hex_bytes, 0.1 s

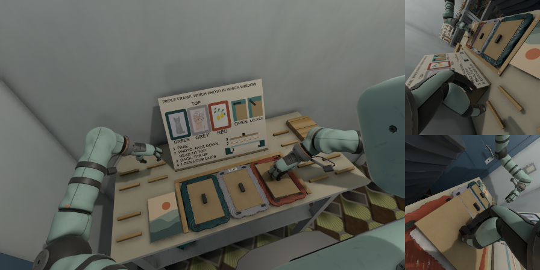R 233 620 380, -14 99 9, -96 -11 -27, 10, tips 13 25 105, 17 48 105, 4 48 105. L -229 544 420, -7 97 25, -96 0 -27, 34, tips 13 -16 104, 18 -63 105, 3 -63 105. Base. Camera 659, -5 71 70, 100 7 0

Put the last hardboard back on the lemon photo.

7E57FC80F7FE7E47EDFFF80080080080080080080080080080080080080080080092A800800800800800800800800800800800800
